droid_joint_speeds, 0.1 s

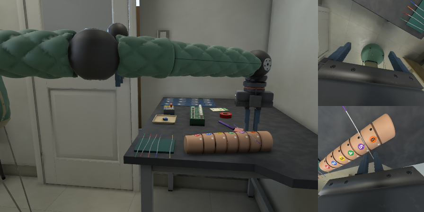R joints 90 13 -95 39 -87 87 -49, 1081 -141 873, 0 -1 -100, 96 -26 0, 16. L joints 92 52 -81 125 96 -98 74, 616 180 989, 0 0 -100, 0 -100 0, 110. Torso joints 567. Camera 729 -882 1112, 6 98 -21, 100 -6 0

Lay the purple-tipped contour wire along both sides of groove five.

[0.00, -0.03, 0.02, -0.01, 0.03, 0.00, 1.51, 0.85, 0.00, 0.00, 0.00, 0.00, 0.00, 0.00, 0.00, 0.00, 0.000]
